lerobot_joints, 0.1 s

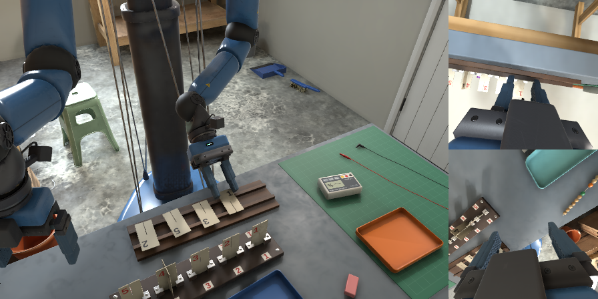R joints 9 33 77 0 -109 6, 619 -305 965, 2 0 -100, -26 -97 0, 94. L joints -44 -11 94 -57 -54 -106, 476 47 849, 86 12 -50, -13 99 1, 35. Torso joints 731. Camera 1000 -130 1436, -73 24 -64, 31 95 1
{"right_j1.pos": 9.4, "right_j2.pos": 33.4, "right_j3.pos": 76.9, "right_j4.pos": 0.0, "right_j5.pos": -109.0, "right_j6.pos": 5.8, "right_grip.pos": 100, "left_j1.pos": -43.6, "left_j2.pos": -10.5, "left_j3.pos": 94.3, "left_j4.pos": -57.0, "left_j5.pos": -53.7, "left_j6.pos": -106.0, "left_grip.pos": 38, "t1.pos": 731.1}

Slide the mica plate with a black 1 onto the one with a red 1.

{"right_j1.pos": 9.4, "right_j2.pos": 33.4, "right_j3.pos": 76.9, "right_j4.pos": 0.0, "right_j5.pos": -109.0, "right_j6.pos": 5.8, "right_grip.pos": 100, "left_j1.pos": -43.4, "left_j2.pos": -10.9, "left_j3.pos": 99.9, "left_j4.pos": -53.7, "left_j5.pos": -56.9, "left_j6.pos": -110.2, "left_grip.pos": 27, "t1.pos": 731.1}
